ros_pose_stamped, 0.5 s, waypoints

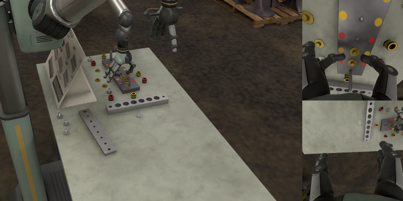R 487 -275 417, 0 0 -100, 0 100 0, 126, tips 0 -75 145, 23 74 147, 0 74 147, -23 74 147. L 447 90 45, 0 0 -100, 99 10 0, 35, tips 0 28 129, 23 -93 136, 0 -25 131, -23 -93 136. Base. Camera -77 -1306 1008, 36 71 -60, 91 -41 6
right_pose: {position: {x: 0.4869, y: -0.2747, z: 0.4168}, orientation: {x: 0.000, y: -1.000, z: 0.000, w: 0.001}}
right_gripper: {position: 0.1261}
right_thumb: {thumb_x: 0.0000, thumb_y: -0.0753, thumb_z: 0.1451}
right_index: {index_x: 0.0230, index_y: 0.0736, index_z: 0.1467}
right_middle: {middle_x: 0.0000, middle_y: 0.0736, middle_z: 0.1467}
right_ring: {ring_x: -0.0230, ring_y: 0.0737, ring_z: 0.1467}
left_pose: {position: {x: 0.4467, y: 0.0896, z: 0.0446}, orientation: {x: 0.670, y: 0.743, z: 0.000, w: 0.002}}
left_gripper: {position: 0.0345}
left_thumb: {thumb_x: 0.0000, thumb_y: 0.0276, thumb_z: 0.1293}
left_index: {index_x: 0.0230, index_y: -0.0932, index_z: 0.1365}
left_middle: {middle_x: 0.0000, middle_y: -0.0246, middle_z: 0.1308}
left_ring: {ring_x: -0.0230, ring_y: -0.0929, ring_z: 0.1364}
base: {forward: 0.0000, left: 0.0000, turn_left: 0.000}

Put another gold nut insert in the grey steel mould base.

right_pose: {position: {x: 0.4867, y: -0.2749, z: 0.4168}, orientation: {x: 0.000, y: -1.000, z: 0.000, w: 0.001}}
left_pose: {position: {x: 0.4128, y: 0.0890, z: 0.0551}, orientation: {x: 0.536, y: 0.844, z: 0.001, w: 0.001}}
left_gripper: {position: 0.0379}
left_thumb: {thumb_x: 0.0000, thumb_y: 0.0291, thumb_z: 0.1294}
left_index: {index_x: 0.0230, index_y: -0.1027, index_z: 0.1291}
left_middle: {middle_x: 0.0000, middle_y: -0.0267, middle_z: 0.1308}
left_ring: {ring_x: -0.0230, ring_y: -0.1025, ring_z: 0.1296}
base: {forward: -0.0001, left: 0.0001, turn_left: 0.000}
